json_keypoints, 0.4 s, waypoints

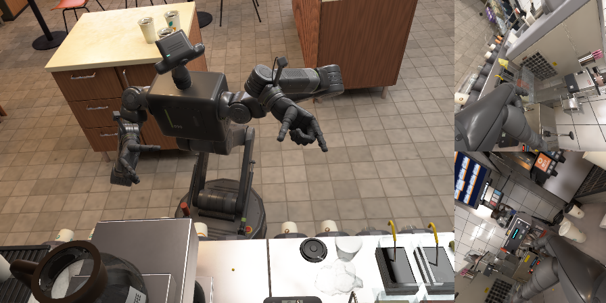R 425 13 301, 27 95 17, 96 -26 -5, 96, tips 15 -12 123, 21 106 124, 4 106 125, -13 107 122, -28 104 102. L 425 491 451, 97 21 -13, 25 -88 42, 72, tips 15 12 123, 15 -105 124, 6 -43 76, -10 -40 69, -22 -39 61. Camera 1057 552 1071, -65 -27 -71, -27 96 -12
{"right": {"points": [393.2, -100.4, 280.4, 369.5, 28.7, 303.8, 481.3, -1.9, 298.3], "thumb": [14.9, -12.0, 123.1], "index": [21.1, 105.6, 124.2], "middle": [3.9, 106.3, 125.3], "ring": [-12.6, 106.7, 121.6], "little": [-28.2, 104.3, 102.2]}, "left": {"points": [308.6, 466.0, 466.2, 436.2, 451.2, 469.7, 413.6, 531.4, 431.6], "thumb": [15.1, 12.3, 123.0], "index": [15.5, -105.5, 123.8], "middle": [5.9, -43.2, 75.7], "ring": [-9.8, -39.5, 69.4], "little": [-21.6, -38.8, 61.3]}}

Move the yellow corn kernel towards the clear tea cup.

{"right": {"points": [393.0, -100.5, 280.3, 379.8, 25.6, 303.2, 470.7, 0.7, 298.8], "index": [15.7, 105.6, 124.2], "middle": [6.0, 45.8, 87.4], "ring": [-10.5, 41.2, 89.0], "little": [-22.1, 49.8, 98.5]}, "left": {"points": [308.8, 465.8, 466.4, 436.4, 451.0, 469.9, 413.8, 531.2, 431.9], "thumb": [15.0, 12.0, 123.1], "index": [15.7, -105.6, 124.2], "middle": [5.9, -43.3, 73.9], "ring": [-9.8, -40.4, 66.2], "little": [-21.4, -38.9, 60.9]}}
